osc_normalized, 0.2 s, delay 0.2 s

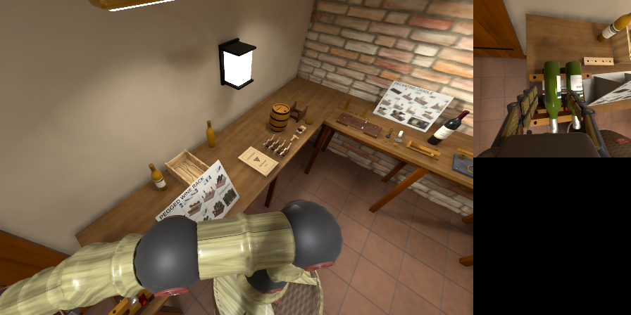R 466 377 1107, 27 -20 -94, 0 -98 21, 68. Base. Camera 26 138 1865, 42 -50 -76, -76 -65 0

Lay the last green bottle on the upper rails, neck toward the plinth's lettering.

[0.002, 0.002, 0.013, 0.000, 0.000, 0.000, -0.02, 0.000, 0.000, 0.000]
